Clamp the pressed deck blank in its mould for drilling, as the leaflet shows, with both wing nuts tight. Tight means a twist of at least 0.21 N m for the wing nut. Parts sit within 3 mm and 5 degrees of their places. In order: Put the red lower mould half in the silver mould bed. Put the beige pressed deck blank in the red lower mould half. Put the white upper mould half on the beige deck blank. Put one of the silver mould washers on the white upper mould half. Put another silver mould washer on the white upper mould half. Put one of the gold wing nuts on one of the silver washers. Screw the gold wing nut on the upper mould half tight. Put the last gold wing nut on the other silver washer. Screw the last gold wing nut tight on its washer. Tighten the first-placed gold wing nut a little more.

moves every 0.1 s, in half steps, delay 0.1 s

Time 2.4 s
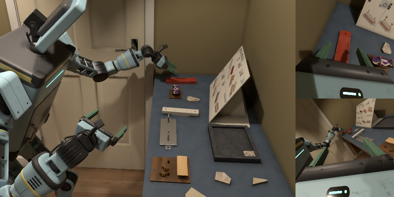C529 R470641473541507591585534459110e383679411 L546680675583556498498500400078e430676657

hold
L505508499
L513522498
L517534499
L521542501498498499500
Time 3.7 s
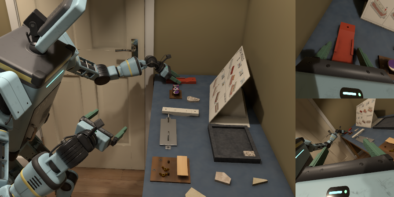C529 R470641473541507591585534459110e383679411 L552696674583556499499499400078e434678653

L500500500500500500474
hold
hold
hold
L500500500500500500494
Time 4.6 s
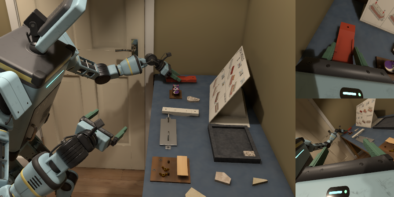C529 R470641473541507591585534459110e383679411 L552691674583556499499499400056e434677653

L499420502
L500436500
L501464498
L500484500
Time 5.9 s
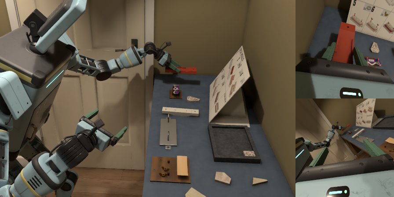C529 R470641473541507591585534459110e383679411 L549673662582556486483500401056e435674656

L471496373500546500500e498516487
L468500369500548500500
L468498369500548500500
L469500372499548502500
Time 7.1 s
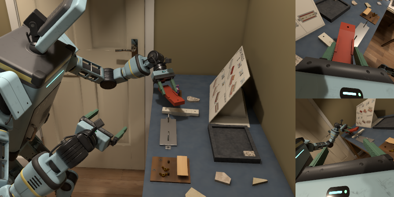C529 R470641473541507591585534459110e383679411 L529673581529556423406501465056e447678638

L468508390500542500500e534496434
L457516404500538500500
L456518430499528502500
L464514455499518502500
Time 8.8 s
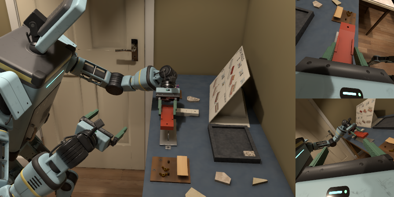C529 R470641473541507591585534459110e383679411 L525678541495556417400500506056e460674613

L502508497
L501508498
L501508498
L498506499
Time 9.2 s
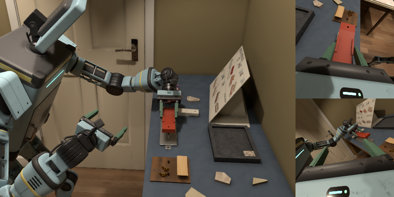C529 R470641473541507591585534459110e383679411 L526680539495556417400500506056e460674612

L498504499
L500504500
L500506500
L500504500
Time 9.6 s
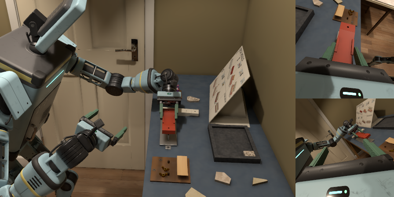C529 R470641473541507591585534459110e383679411 L526682539495556417400500506056e460674611

L499504502
hold
hold
L500500500
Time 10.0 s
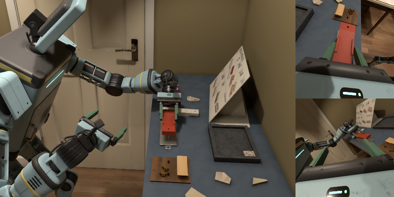C529 R470641473541507591585534459110e383679411 L526683539495556417400500506056e459675612

L500508500
L500516500
L499518502
L498516499
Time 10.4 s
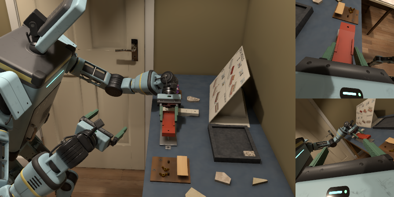C529 R470641473541507591585534459110e383679411 L526685539495556417400500506056e459675611

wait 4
L499506502
L501504503
L500502504
L498502503
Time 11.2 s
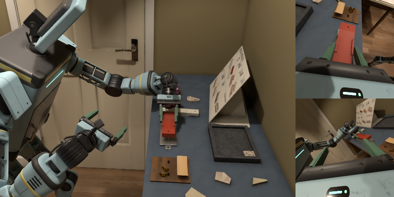C529 R470641473541507591585534459110e383679411 L526686539495555417400501506056e459676612

L496502502
L496502500
L497502498
L498502496
L500502496
L502502497
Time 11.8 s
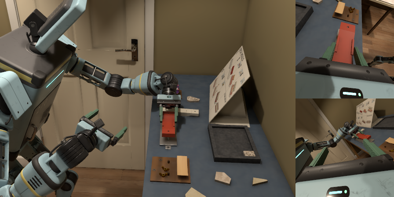C529 R470641473541507591585534459110e383679411 L526686539495555417400501506056e459676612

L504502500
L504500505
L500496507
L499498509e497506498
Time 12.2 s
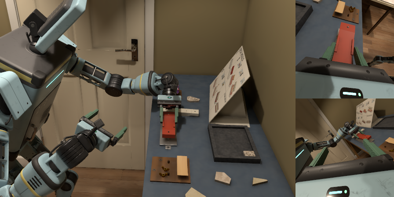C529 R470641473541507591585534459110e383679411 L526686539495556417400500506056e459675611

L496498507e496508500
L494498506
L496498502
L497498501
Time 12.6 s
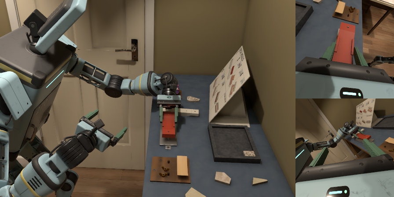C529 R470641473541507591585534459110e383679411 L526686539496555417400501506056e458677611

hold
L499498502
L499502502
L499504502
hold
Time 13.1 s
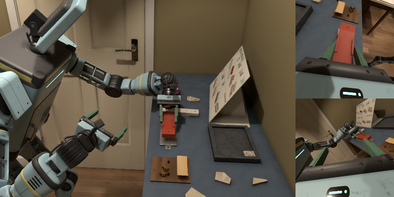C529 R470641473541507591585534459110e383679411 L526686539495555417400501506056e458676611

hold
hold
L499516502
L499530502
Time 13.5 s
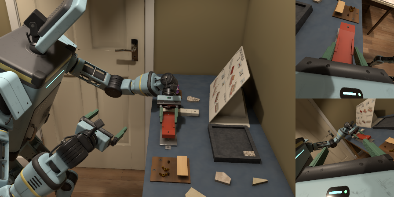C529 R470641473541507591585534459110e383679411 L526687539495555417400501506056e458676611

L499534502
L499524502
L497512501
hold
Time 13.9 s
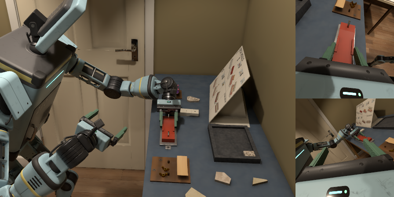C529 R470641473541507591585534459110e383679411 L526693539495555417400501506056e457678611

hold
L499502502500500500512
hold
hold
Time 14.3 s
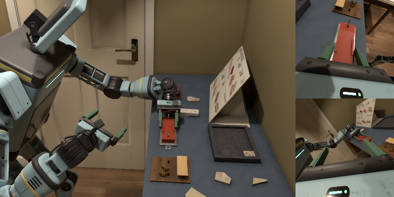C529 R470641473541507591585534459110e383679411 L526693539495555417400501506067e457678611

hold
L500502500
hold
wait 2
L501482503
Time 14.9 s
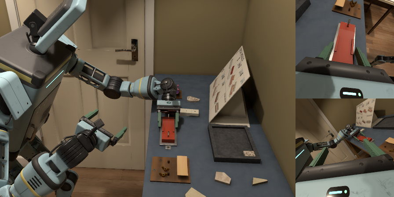C529 R470641473541507591585534459110e383679411 L526693539495555417400501506068e457678611

L501462505
L501442510
L502428513500498500500
L502416508500492500500
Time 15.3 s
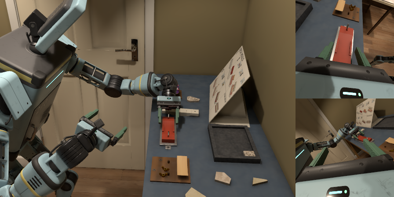C529 R470641473541507591585534459110e383679411 L526686540495555417400501506068e458676612

L502406504501486503500e511480504
L504400498499478502500
L504396493500472500500
L504402493500470500500
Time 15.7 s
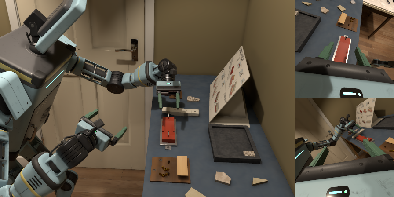C529 R470641473541507591585534459110e383679411 L526667542503555417400500496068e461672614

L503414495500474500500
L502438497500482500500
L502458497500488500500
L501480498
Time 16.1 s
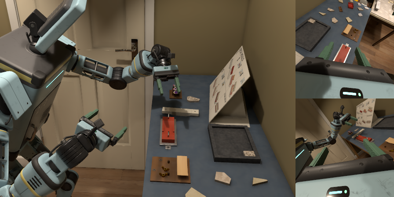C529 R470641473541507591585534459110e383679411 L527648541519556419403500477068e464666615

L500494500500498500500
hold
hold
L500500500 B500500499
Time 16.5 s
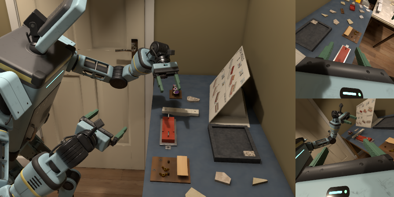C529 R470641473541507591585534459110e383679411 L527646540521556420403500474068e464665615

B504501490
B510502475
B517504457
B522505444
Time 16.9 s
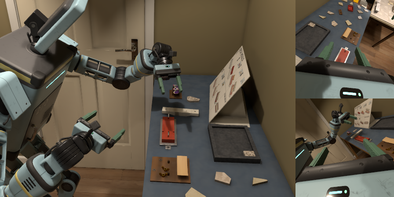C529 R469641468545507589583534455110e381679410 L529646533517556419402500479068e469665612

B526505436
B526505434
B524505438
B520505449
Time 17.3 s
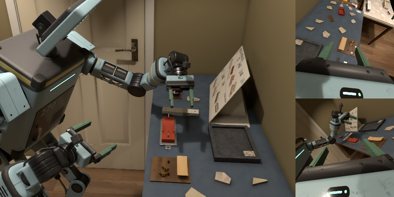C529 R465641450561507579573534440110e367679410 L536646502501556417400499498068e490665592

B514503464
B507502480
hold
hold
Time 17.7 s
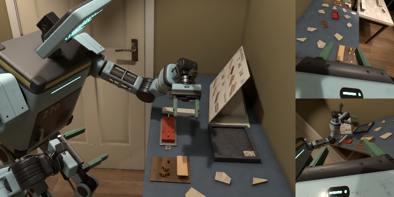C529 R461641441569507572567534434110e359679411 L537646486493556417400499508068e502665577

hold
hold
hold
hold
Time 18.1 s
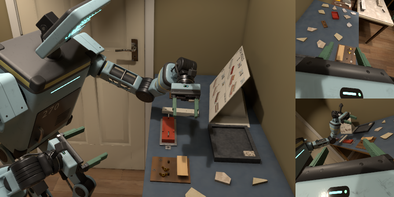C529 R461641441568507573567534434110e359679411 L536646487494556417400500507068e502665578

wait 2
L499506497
L500522493499502497500e501502514
L499542490e501504529
L500562488499502497500e503506539
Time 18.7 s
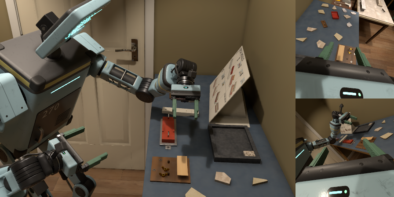C529 R461641441568507573567534434110e359679411 L536648486493556417400500508068e502666579

L499580490e500506547
L499592497500502500500e498506550
L500596504e495506551
L501592510501498503500e496506546
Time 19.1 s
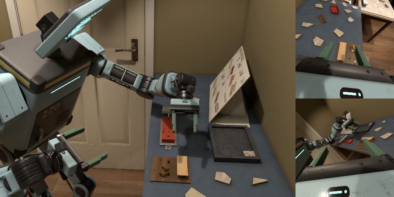C529 R461641441568507573567534434110e359679411 L536664484493556417400501509068e502667588

L502570513e496502537
L500548512e496502526
L499520506500498500500
hold
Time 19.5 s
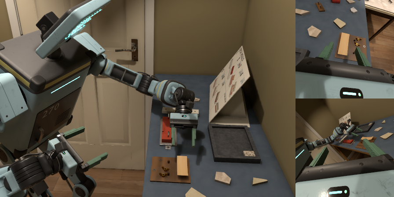C529 R461641441568507573567534434110e359679411 L536680486493556417400500508068e501667596

L500500500
hold
L501500498500500500490
L500508496
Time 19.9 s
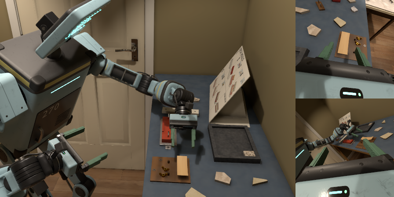C529 R461641441568507573567534434110e359679411 L536680486494556417400500508068e501668596

L500522493
L496534491
L497538489499502502500
L499540490
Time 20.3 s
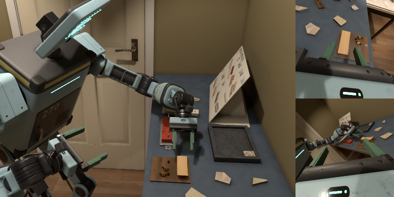C529 R461641441568507573567534434110e359679411 L536683485494556417400500508058e500669595

L499536490
L500524493
L499512497
L500502500
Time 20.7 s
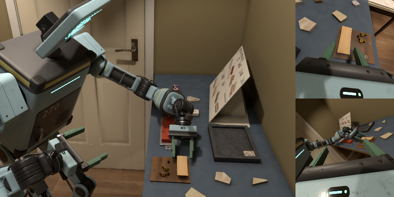C529 R461641441568507573567534434110e359679411 L536692483492555417400499509058e499672593

hold
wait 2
L500500500500500500480
hold
hold
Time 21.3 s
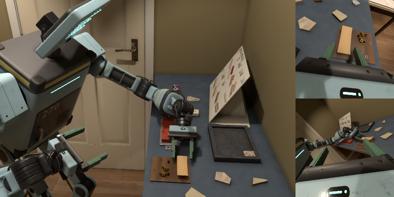C529 R461641441568507573567534434110e359679411 L536692483493555417400499508057e499672593

hold
L500494500500500500497
L500478500
L502458501
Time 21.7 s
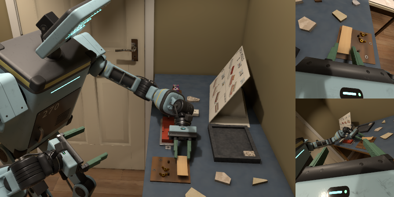C529 R461641441568507573567534434110e359679411 L536692483493555417400499509039e499672593

L503442499
L501434498
L498446499
L500462500
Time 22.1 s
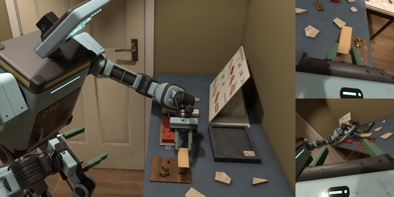C529 R461641441568507573567534434110e359679411 L536680482493555417400500509039e501668593

L500482500
hold
L500502500
hold
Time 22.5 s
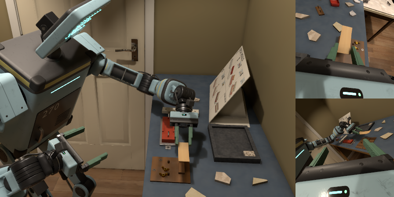C529 R461641441568507573567534434110e359679411 L536675483493555417400499509039e502665593

L499498506
L493494524
L489492549500498500500
L483486576
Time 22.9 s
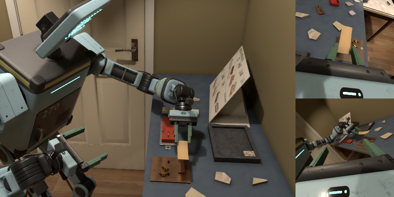C529 R461641441568507573567534434110e359679411 L535675486493556417400499508039e502665595

L478484596
L473488612
L472494618
L472498621500500500500
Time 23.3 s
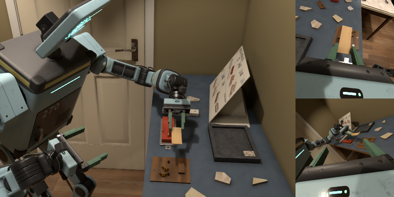C529 R461641441568507573567534434110e359679411 L530672508494556417400500507039e498665615

L472500621
L471504620
L471510615
L473518607
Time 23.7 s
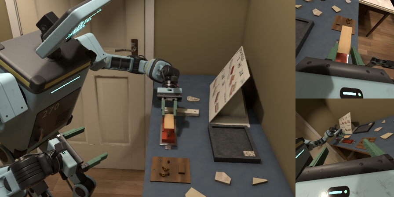C529 R461641441568507573567534434110e359679411 L524673533494556417400500507039e487658640

L476522591500500500500
L480520565
L485516540
L493508519
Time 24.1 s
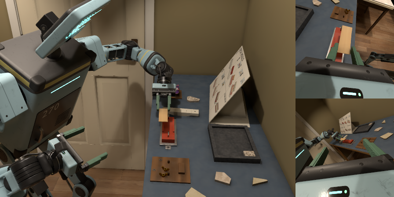C529 R461641441568507573567534434110e359679411 L519677550495556417400500507039e475642656

L499502506
hold
hold
L512504491
L526508480
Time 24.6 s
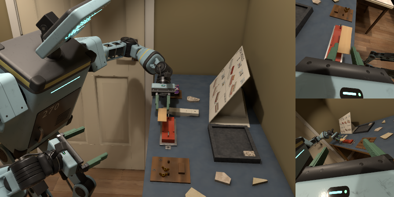C529 R461641441568507573567534434110e359679411 L519678552494556417400500507039e474638657

L534516471502502501500
L534522471
L520534482
L508544495
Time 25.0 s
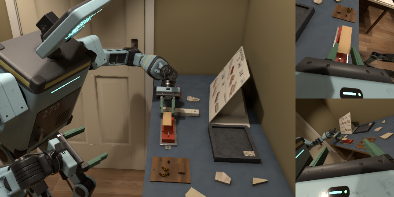C529 R461641441568507573567534434110e359679411 L525681547493556417400500508039e478652651

L500540500
L499530502
L499522502
L500518500
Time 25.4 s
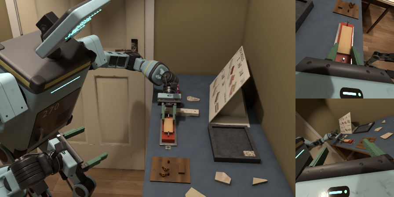C529 R461641441568507573567534434110e359679411 L526689546493556418400500508039e478656649

L500510500
L500504500
hold
hold
L500502500500500500508
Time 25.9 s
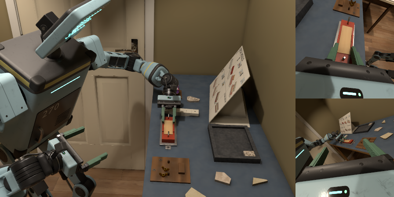C529 R461641441568507573567534434110e359679411 L526691546494556417400500508039e478657649

hold
hold
hold
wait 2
L500482504
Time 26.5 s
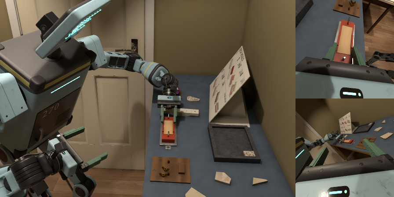C529 R461641441568507573567534434110e359679411 L526691546494556417400500507047e478657649

L500460507
L503436511500500500500
L503426511
L501436510
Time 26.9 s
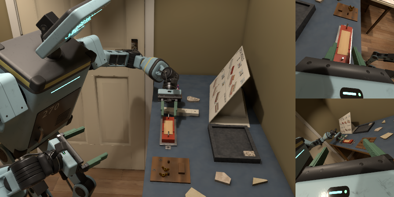C529 R461641441568507573567534434110e359679411 L526681548494556417400499507047e478653651

L500456507
L501478503
L500492500
hold
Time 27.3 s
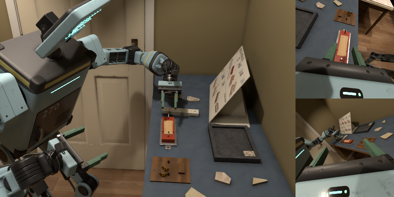C529 R461641441568507573567534434110e359679411 L526673549493556417400499508047e478648652

L500500500
B500500501
B498498509
B496494523
B493489539
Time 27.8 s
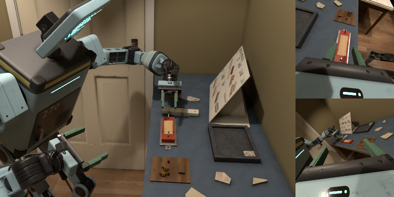C529 R462641442568507573568534434110e360679411 L526673550494556417400499507047e477648653

B491485554
B489483563
B488481568
B488481570
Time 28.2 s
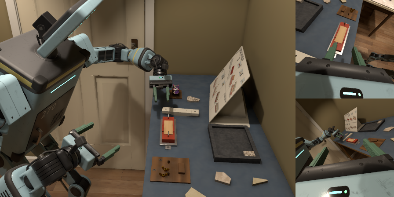C529 R468641449558507581575534443110e373679405 L519673564504556417400499495047e454648662

B489482565
B491484557
B493488545
B495492531
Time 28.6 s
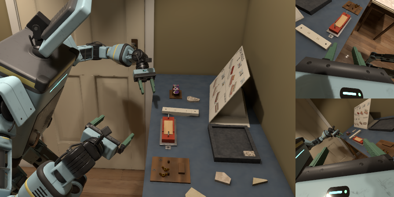C529 R476641463541507591585534460110e392679400 L503673586521556420403500474047e421648668

B497496515
hold
hold
hold
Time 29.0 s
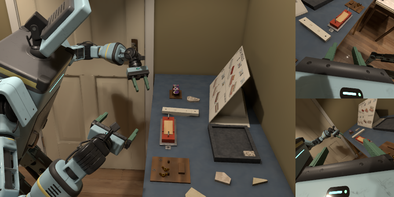C529 R479641468533507594588534466110e398679400 L496673593527556422406500467047e411648668

hold
hold
L518502492500488500515
L540504487500472500500
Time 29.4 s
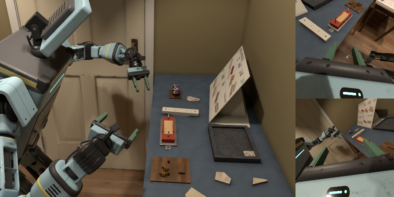C529 R479641468534507594588534466110e398679400 L496673593527556422406499467047e412648669

L563502480500458500500
L578498474501446498500
L582498472501444498500
L578498474501444498500
